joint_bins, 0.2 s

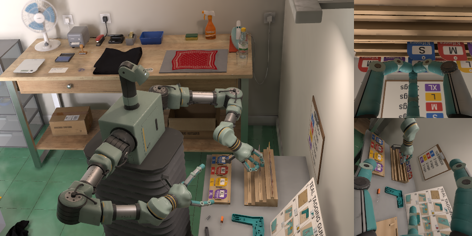R joints -24 100 11 124 -6 39 132, 404 -221 277, 31 93 -20, 89 -21 40, 142, tips 0 -82 147, 71 41 147, -71 41 147. L joints 79 34 -93 121 77 -120 83, 552 162 100, 65 19 -74, -60 73 -34, 4, tips 0 9 133, 8 -5 133, -10 -6 147. Torso joints 352. Base. Camera 875 -1336 1383, -36 75 -55, 92 38 -8

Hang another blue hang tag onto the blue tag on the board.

128 128 128 128 128 128 128 255 128 128 128 128 128 128 128 128 128 121 127 126 125 116 133 125 7 128 128 128 128 128 128 128 128 128 128 128 128 128
